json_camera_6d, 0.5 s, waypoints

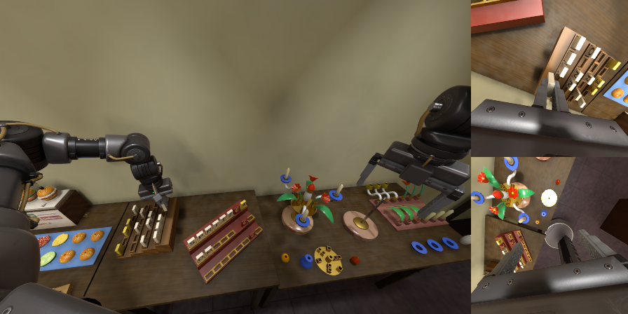R 372 92 378, 0 78 62, 65 47 -59, 110. L -306 198 668, 0 78 63, -94 22 -26, 10. Camera 774, 0 -78 -62
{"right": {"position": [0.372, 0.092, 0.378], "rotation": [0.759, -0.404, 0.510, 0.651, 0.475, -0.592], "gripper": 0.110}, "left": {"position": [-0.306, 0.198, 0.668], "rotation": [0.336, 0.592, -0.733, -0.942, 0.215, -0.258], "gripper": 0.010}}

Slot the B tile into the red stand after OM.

{"right": {"position": [0.373, 0.091, 0.379], "rotation": [0.759, -0.404, 0.510, 0.651, 0.475, -0.592], "gripper": 0.110}, "left": {"position": [-0.191, 0.236, 0.625], "rotation": [0.984, 0.114, -0.136, -0.178, 0.614, -0.769], "gripper": 0.000}}
